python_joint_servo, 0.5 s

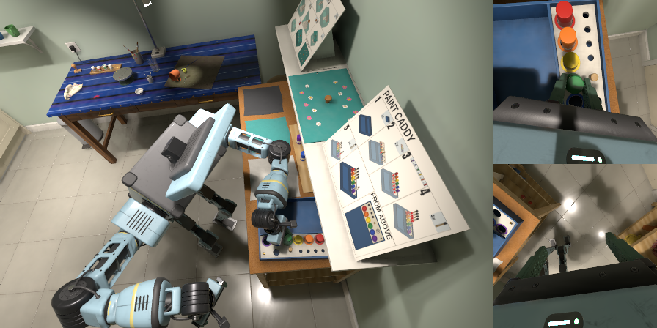R joints 8 131 37 105 126 -84 35, 469 -334 233, 0 0 -100, 0 -100 0, 110. L joints 120 10 -85 91 59 -96 89, 584 7 78, 45 12 -89, 18 -98 -4, 29. Torso joints 305. Base. Camera 672 -261 1127, -35 41 -84, 87 48 -12
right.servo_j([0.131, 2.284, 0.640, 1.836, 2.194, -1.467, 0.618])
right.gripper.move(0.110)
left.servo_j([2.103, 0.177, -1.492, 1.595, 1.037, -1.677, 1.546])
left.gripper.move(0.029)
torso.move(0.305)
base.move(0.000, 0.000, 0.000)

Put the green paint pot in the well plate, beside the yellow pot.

left.servo_j([2.086, 0.178, -1.502, 1.596, 1.021, -1.666, 1.551])
left.gripper.move(0.022)
